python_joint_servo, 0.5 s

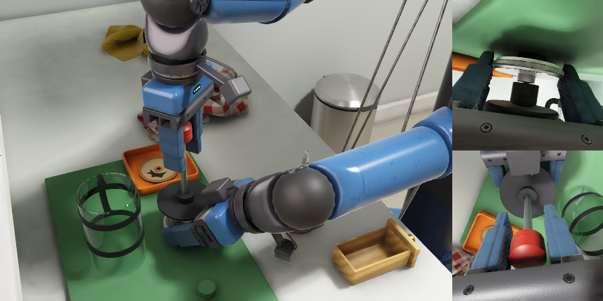R joints -33 47 61 0 -108 82, 587 111 160, 0 0 -100, 76 65 0, 36. L joints 6 8 84 48 -70 -69, 586 114 31, 45 -65 -61, 82 57 0, 70. Torso joints 638. Base. Camera 746 624 579, -31 -72 -62, -92 39 1
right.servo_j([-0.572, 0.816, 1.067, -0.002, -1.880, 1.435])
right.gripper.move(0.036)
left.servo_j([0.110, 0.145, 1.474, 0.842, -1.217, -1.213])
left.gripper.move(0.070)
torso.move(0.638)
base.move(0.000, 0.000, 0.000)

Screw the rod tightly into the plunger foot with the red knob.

right.servo_j([-0.570, 0.816, 1.069, 0.002, -1.880, 0.327])
left.servo_j([0.108, 0.146, 1.468, 0.835, -1.214, -1.214])
left.gripper.move(0.065)
